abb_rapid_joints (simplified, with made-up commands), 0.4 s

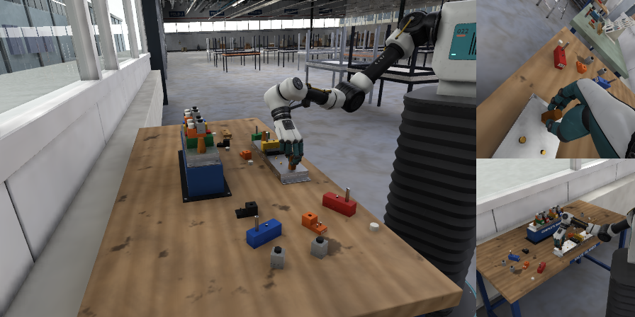R joints 36 23 71 54 -93 -64, 543 -319 945, -1 0 -100, 45 89 -1, 14, tips 15 32 124, 24 60 125, 6 62 125, -10 40 61, -21 40 56. Torso joints 448. Base. Camera 1292 241 1327, -62 -69 -37, -73 68 -4
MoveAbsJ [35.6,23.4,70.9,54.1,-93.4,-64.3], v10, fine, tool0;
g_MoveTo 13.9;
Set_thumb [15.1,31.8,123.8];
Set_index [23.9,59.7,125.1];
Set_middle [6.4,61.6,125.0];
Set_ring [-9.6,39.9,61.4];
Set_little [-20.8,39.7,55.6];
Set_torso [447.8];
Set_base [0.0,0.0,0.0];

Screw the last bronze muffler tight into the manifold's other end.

MoveAbsJ [21.2,19.1,91.6,27.9,-77.1,-13.3], v300, fine, tool0;
g_MoveTo 0.4;
Set_thumb [17.2,52.5,116.4];
Set_index [21.9,49.5,121.4];
Set_middle [5.8,50.8,120.2];
Set_ring [-9.6,39.9,58.4];
Set_little [-20.9,40.3,52.6];
Set_base [0.0,-0.1,0.0];
